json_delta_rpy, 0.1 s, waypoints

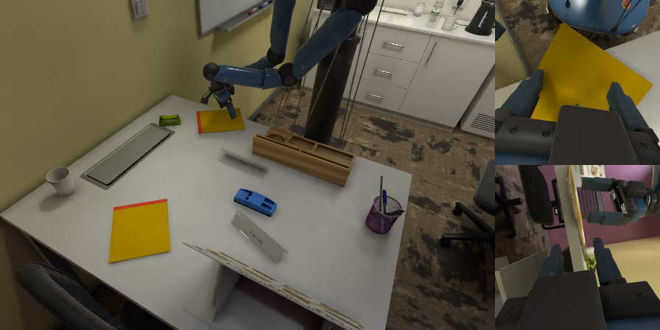R 387 -233 317, 58 81 0, 0 0 100, 45. L 447 -84 355, -33 0 -94, 0 100 0, 94. Base. Camera 1038 981 1144, -41 -61 -68, -85 53 3

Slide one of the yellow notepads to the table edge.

{"right": {"position": {"x": -0.1, "y": 0.3, "z": 0.9}, "rotation": {"roll": -0.5, "pitch": -0.1, "yaw": 0.5}}, "left": {"position": {"x": 5.3, "y": 2.9, "z": 18.7}, "rotation": {"roll": -0.1, "pitch": -0.5, "yaw": 6.0}}, "base": {"forward": 0.2, "left": -0.3, "turn_left": 0.0}}
